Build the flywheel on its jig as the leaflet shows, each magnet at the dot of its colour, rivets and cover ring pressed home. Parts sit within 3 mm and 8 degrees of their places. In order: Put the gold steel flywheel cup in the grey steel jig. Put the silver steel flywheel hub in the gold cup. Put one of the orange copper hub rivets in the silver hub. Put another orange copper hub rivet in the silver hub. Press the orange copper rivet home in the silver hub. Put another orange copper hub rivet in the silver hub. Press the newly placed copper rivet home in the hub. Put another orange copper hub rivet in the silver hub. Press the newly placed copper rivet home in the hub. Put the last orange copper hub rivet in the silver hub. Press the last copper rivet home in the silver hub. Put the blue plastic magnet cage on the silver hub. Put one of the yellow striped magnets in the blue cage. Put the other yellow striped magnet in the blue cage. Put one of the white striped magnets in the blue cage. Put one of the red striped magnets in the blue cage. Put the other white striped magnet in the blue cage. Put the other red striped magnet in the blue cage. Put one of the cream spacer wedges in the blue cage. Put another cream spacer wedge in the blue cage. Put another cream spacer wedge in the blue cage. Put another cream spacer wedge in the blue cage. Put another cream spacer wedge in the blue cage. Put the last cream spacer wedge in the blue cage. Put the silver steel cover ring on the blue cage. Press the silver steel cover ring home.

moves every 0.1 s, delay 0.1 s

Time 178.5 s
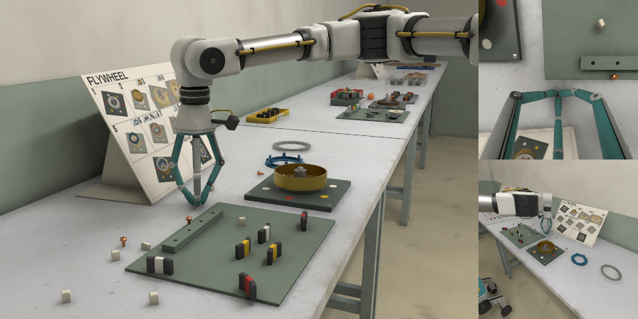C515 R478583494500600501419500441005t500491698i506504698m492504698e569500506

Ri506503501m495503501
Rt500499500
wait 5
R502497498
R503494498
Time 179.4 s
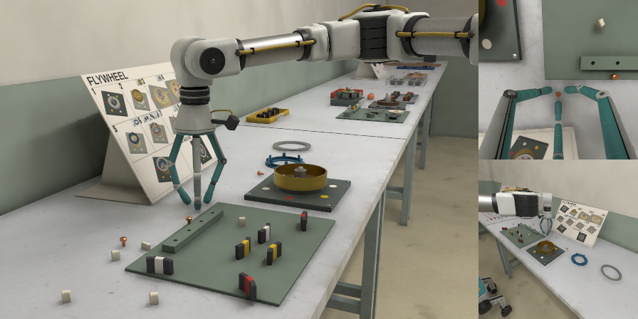C515 R478583494500600501419500441030t500479700i518511700m481511700e570500506

R504492497
R505491497
R505494497
R506496496
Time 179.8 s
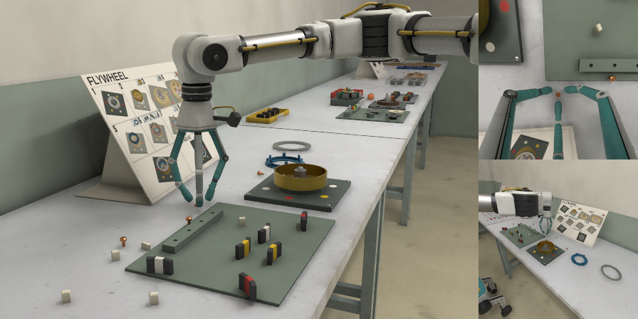C515 R479581494500600501419500441030t500479700i518511700m481511700e570500506

R506498496
R506498496
R505498496
R505499496
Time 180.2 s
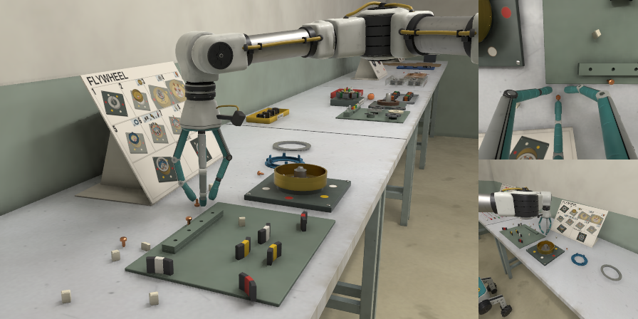C515 R481581493500600501419500441030t500479700i518511700m481511700e572499507

R506499496
R506499497
R506498497
R505497497
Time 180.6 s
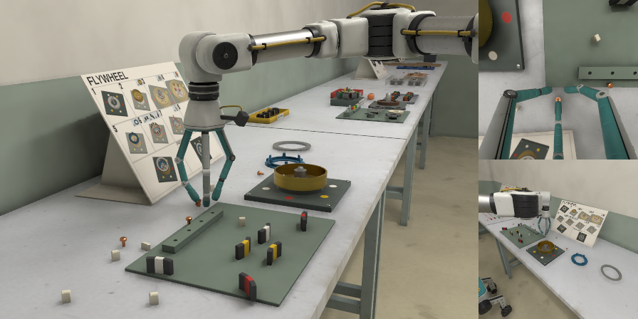C515 R483581492500600501419500441030t500479700i518511700m481511700e573499508

R504496496
R504495497
hold
hold
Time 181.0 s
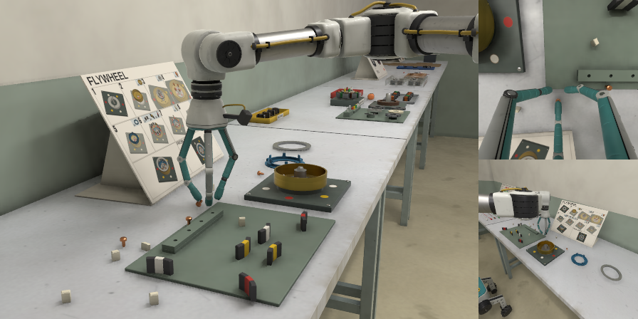C515 R484580491500600501419500441030t500479700i518511700m481511700e575499508

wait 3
R502499498
R503499497
R504500497
R504500497
